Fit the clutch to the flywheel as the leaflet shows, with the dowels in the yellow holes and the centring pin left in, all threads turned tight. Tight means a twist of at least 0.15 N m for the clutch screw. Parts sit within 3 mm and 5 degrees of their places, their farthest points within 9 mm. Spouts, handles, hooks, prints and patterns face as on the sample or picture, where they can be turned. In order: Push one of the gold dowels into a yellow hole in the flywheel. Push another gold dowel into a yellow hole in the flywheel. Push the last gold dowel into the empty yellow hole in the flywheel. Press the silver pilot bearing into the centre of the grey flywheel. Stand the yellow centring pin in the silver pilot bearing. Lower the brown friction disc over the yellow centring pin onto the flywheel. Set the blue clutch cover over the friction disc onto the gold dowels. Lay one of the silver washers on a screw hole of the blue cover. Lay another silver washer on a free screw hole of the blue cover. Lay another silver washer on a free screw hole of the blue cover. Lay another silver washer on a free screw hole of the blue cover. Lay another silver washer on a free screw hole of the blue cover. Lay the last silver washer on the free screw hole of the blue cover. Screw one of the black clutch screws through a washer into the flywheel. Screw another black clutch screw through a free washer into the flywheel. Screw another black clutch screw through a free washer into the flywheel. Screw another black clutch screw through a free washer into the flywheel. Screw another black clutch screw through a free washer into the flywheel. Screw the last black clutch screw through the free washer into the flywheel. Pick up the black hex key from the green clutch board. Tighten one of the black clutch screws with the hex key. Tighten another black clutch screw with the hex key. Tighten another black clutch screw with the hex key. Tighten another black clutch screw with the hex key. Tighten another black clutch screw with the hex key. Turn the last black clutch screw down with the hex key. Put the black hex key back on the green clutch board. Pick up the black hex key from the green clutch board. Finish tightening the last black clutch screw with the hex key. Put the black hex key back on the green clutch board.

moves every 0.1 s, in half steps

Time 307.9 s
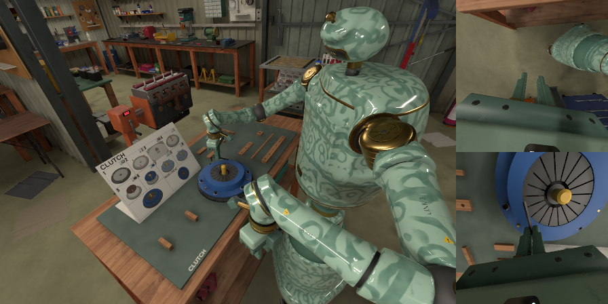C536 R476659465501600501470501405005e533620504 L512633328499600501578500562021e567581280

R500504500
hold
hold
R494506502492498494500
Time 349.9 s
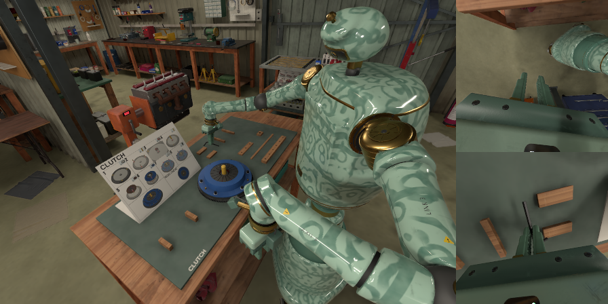C536 R464673521493599491445489417006e539612522 L512633328499600501578500562021e567581280

R508514509521500485500
R502510499514500491500
R495502491
R493494488
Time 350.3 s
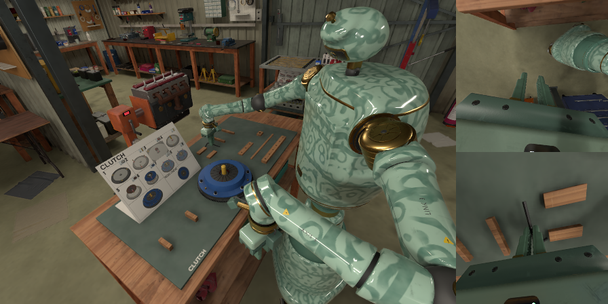C536 R464676522501600501444502417006e535612518 L512633328499600501578500562021e567582280

R491486486
R489486483
R486488478498498501506
R485494473
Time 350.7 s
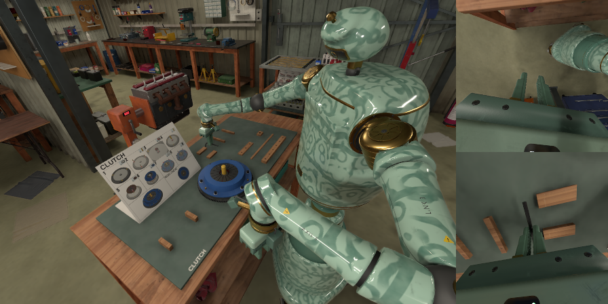C536 R462673519501600502444502417006e533611516 L512633328499600501578501562021e567581280

R486498478498500501500
hold
R500500497
hold
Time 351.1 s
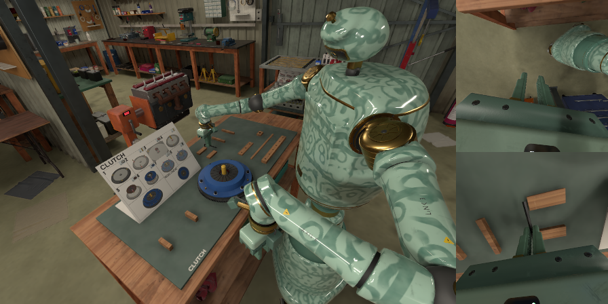C536 R460673516500600501444501417005e532611514 L512633328499600501578500562021e567581280

R500500500
hold
hold
hold
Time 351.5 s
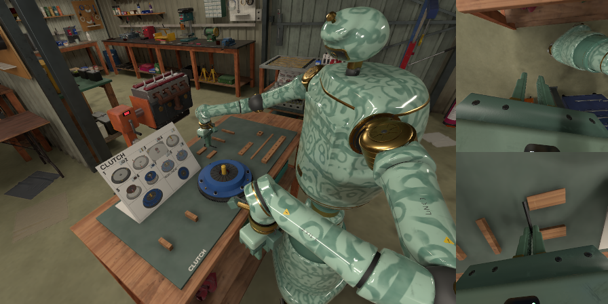C536 R460673516501600501444501417005e532610514 L512633328499600501578500562021e567581280

R500488500500500500490
R502476496500498500500
R505464488
R509456474498494501500
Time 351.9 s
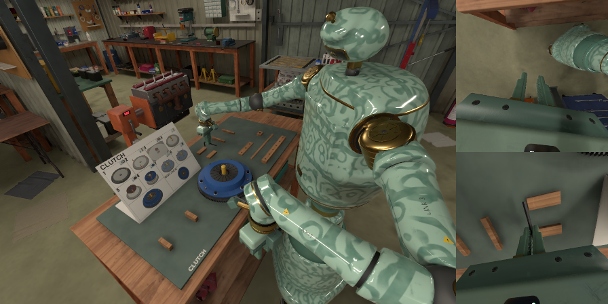C536 R461667514500600501445501416005e532610516 L512633328499600501578500562021e567581280

R517456452500488500500
R524460430500484500500
R529464413499482498500
R532468410499480498500
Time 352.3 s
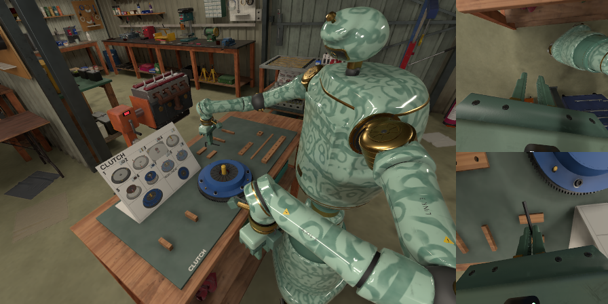C536 R466659498499600501456501410005e534611518 L512633328499600501578500562021e567582280

R531474409499480498500
R531478409500480497500
R532482408499480498500
R531488409499480498500
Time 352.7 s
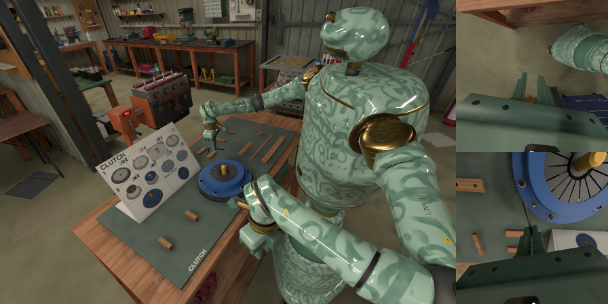C536 R472655478500600501470501405005e533611515 L512633328499600501578500562021e567582280

R526498423499482498500
R521510441500486500500
R513522463
R507528484500498500500
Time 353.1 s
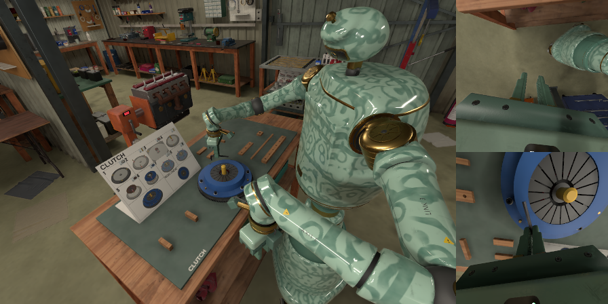C536 R476657467500600502478502402005e531613510 L512633328499600501578500562021e567582280

R503518495
hold
hold
R494506502496500501500
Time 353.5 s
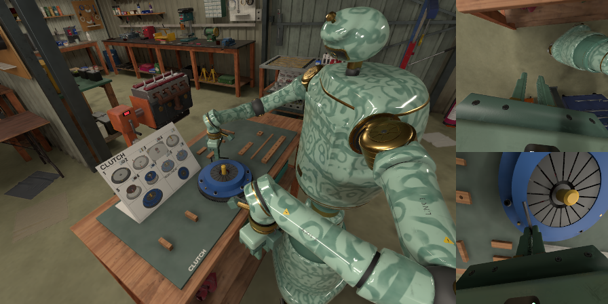C536 R476660466500600501479501402005e531615509 L512633328499600501578500562021e567581280

R488514505491500502500
R490514503
R494512502
R498508501
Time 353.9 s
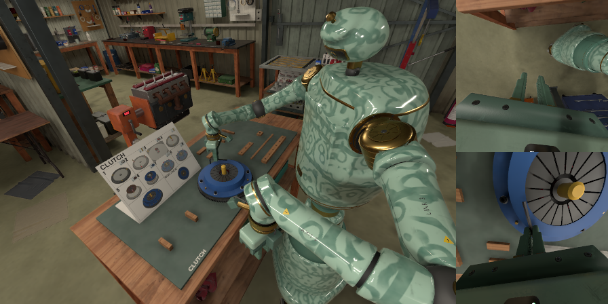C536 R474663467499600498479498402005e533617509 L512633328499600501578500562021e567581280

R501506502498500501500
R501506502
R500506500
hold
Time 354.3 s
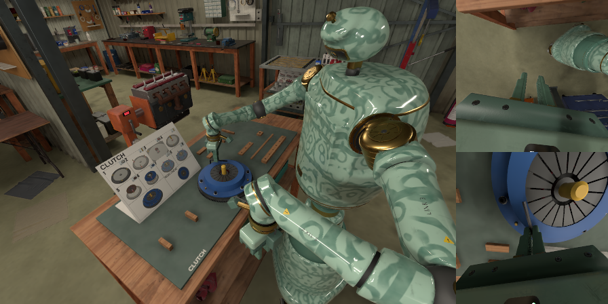C536 R474664467499600497479497402005e533617509 L512633328499600501578500562021e567581280

R502500499
hold
hold
R499500496500516500500
